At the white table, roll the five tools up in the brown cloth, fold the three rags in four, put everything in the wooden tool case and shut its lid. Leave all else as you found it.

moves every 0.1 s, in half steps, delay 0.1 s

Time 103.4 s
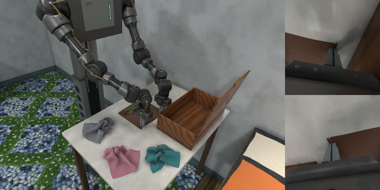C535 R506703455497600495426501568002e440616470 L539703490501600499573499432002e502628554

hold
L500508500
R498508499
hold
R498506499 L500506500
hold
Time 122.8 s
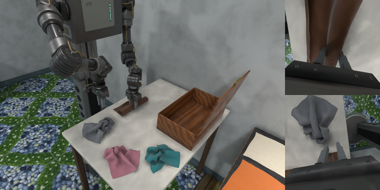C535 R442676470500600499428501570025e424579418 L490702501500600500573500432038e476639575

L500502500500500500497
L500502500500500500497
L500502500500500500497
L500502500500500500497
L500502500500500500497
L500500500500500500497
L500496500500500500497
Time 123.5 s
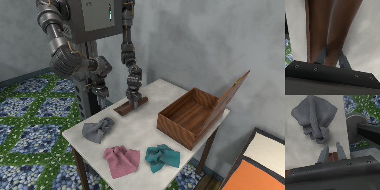C535 R442676470500600499428501570025e424579418 L490702501500600500573500431038e476639575

L502490501501500498497
L503484500501500498497
L503480500500500500497
L501478498500500500497
L501476498500500500497
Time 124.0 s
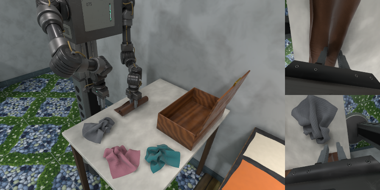C535 R442676470500600500428500570025e424579418 L491699501500600500573500432032e475639575

L502476497500500500497
L506474499500500500497
L510472500498500499497
L514468501497500498500
L520464503496500495497
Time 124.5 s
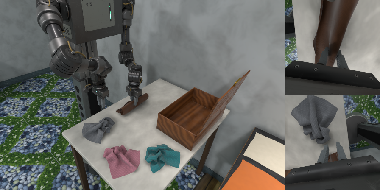C535 R442676470500600500428501570025e424579418 L492693501500600500573500432026e472639574

L528462506496498495500
L534462508495498494497
L534468508495500494500
L528474506496500495497
L515486504
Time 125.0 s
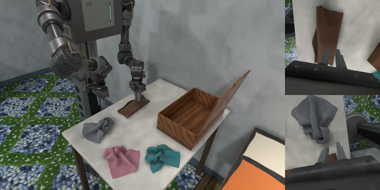C535 R442676470500600500428501570025e424579418 L498684502505600496573494432020e471639575

L504494501498500499497
hold
L500500500500500500497
hold
L500500500500500500497
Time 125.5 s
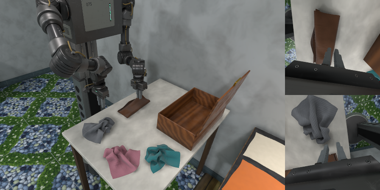C535 R442676470500600499428501570025e424579418 L500682503506600495573492432011e471639575

hold
L500500500500500500497
hold
L498502503500500500513
L491506508
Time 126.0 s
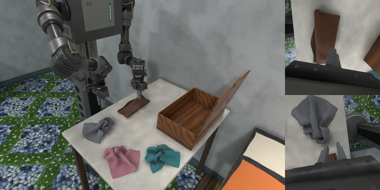C535 R442676470500600499428501570025e424579418 L500682502506600495573492432000e471639575

L483510512502498501515
L478514516
L474518518502496504500
L471522521502496504500
L470522523502496504505
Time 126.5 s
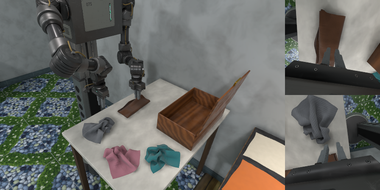C535 R442676470500600500428501570025e424579418 L496685505505600496574494433015e469640579

L469524524503496502500
L470522523503496502500
L470522523502498504500
L471522521502498504504
L473520519502498504500
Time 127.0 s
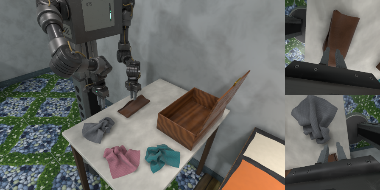C535 R442676470500600500428501570025e424579418 L488691512502600498576497436024e467640586

L477518517503496502500
L481514515
L484510511502498501500
L491506506
L498502503500500500503
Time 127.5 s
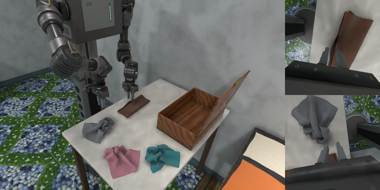C535 R442676470500600499428501570025e424579418 L484695515500600500578500437024e466641589

L500500500
hold
hold
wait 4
L501500498
hold
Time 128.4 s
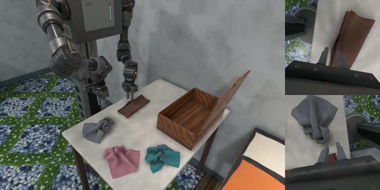C535 R442676470500600500428501570025e424579418 L483695515500600500578500437027e466641589

hold
hold
L497504500502502501495
L493508500500504503491
L490514500499504502500
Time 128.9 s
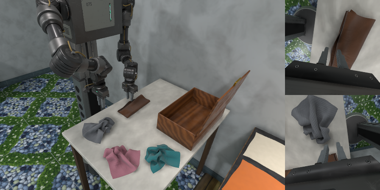C535 R442676470500600499428501570025e424579418 L483695515500600500577500437026e466641589

L490516500500504500500
L494516498
L498518499
L500520500
L500518500
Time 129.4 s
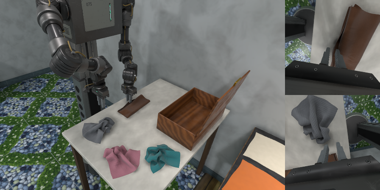C535 R442676470500600499428501570025e424579418 L482700515500600501576501435018e469641589

L498514499
L500510500
hold
hold
hold
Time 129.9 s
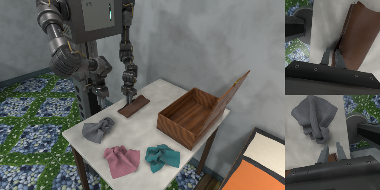C535 R442676470500600499428501570025e424579418 L481702515500600500576501435018e471641589

L500500500500500500494
hold
hold
hold
L500500500500500500496
L501500498
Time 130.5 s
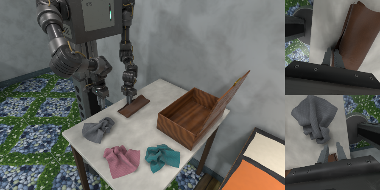C535 R442676470500600499428501570025e424579418 L481702515500600500576501435006e471641589

hold
hold
hold
L500500500500500500495
hold
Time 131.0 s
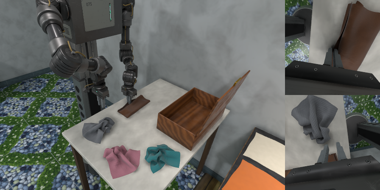C535 R442676470500600500428501570025e424579418 L482702514500600500576501435002e471641589

hold
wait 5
L496496505
L491492508
L486488512
L486488512
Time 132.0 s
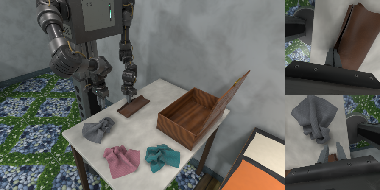C535 R442676470500600500428500570025e424579418 L481701515500600500576501435002e470641590

L487486510
L491484508
L498480503
L500476500498500499500
L501470498497500498500
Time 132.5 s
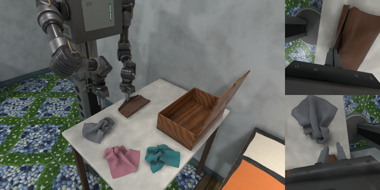C535 R442676470500600500428501570025e424579418 L479697517500600500576500435002e467641592

L501466498495500496500
L502464497496500495500
L502464497496502495500
L504466495495502494500
L504468498494500495500
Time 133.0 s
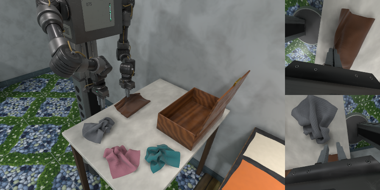C535 R442676470500600499428501570025e424579418 L479689517503600497575496434002e465640592

L504472498
L503478500497500498500
L501486498
hold
hold
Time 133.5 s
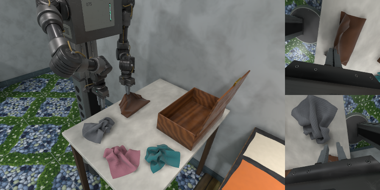C535 R442676470500600499428501570025e424579418 L480683516506600494575491435002e464640593

hold
hold
hold
hold
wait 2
Le518500506
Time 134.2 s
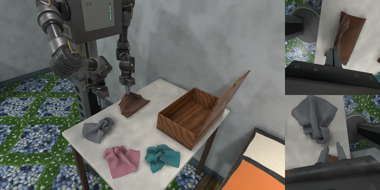C535 R442676470500600500428501570025e424579418 L480683516506600494575491435002e464640593

Le532502511
Le540502513
Le537500511
Le538498509
L501494498498500499500
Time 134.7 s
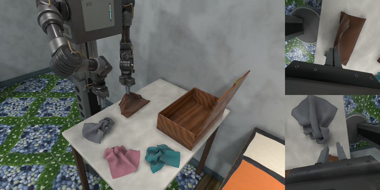C535 R442676470500600499428501570025e424579418 L480683516506600494575492435002e471641596

L505486494498500496500
L508478489496498495500
L514472485496498495500
L517468485495498496500
L518466483495498496500
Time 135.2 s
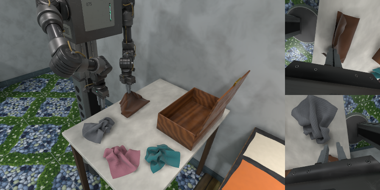C535 R442676470500600499428501570025e424579418 L482679514509599491575488436002e476640595

L518468483496498495500
L519470482496498495500e529500482
L521474479496500495500e532498481
L524478478496500495500
L528480473495498496500
